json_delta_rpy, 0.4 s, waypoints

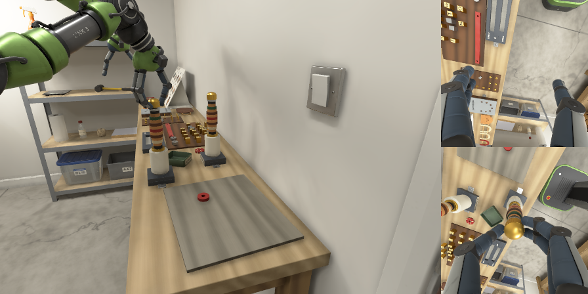R 581 200 247, 0 1 -100, -92 -39 0, 27, tips 0 -25 145, 12 20 146, -12 20 147. L 534 708 297, 0 0 -100, -100 0 0, 126, tips 0 75 145, 12 -74 147, -12 -74 147. Base. Camera 475 -524 383, 37 85 -36, 92 -40 0

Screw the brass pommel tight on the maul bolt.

{"right": {"position": {"x": 0.6, "y": -0.1, "z": -0.2}, "rotation": {"roll": -0.2, "pitch": 0.0, "yaw": -51.6}, "grip": 0.06, "thumb": {"thumb_x": 0.0, "thumb_y": 29.9, "thumb_z": -13.8}, "index": {"index_x": 0.0, "index_y": -22.6, "index_z": -9.8}, "middle": {"middle_x": 0.0, "middle_y": -25.3, "middle_z": -11.6}}, "left": {"position": {"x": 0.1, "y": 0.3, "z": -0.3}, "rotation": {"roll": 0.0, "pitch": -0.1, "yaw": 0.0}}, "base": {"forward": -0.2, "left": 0.0, "turn_left": 0.0}}
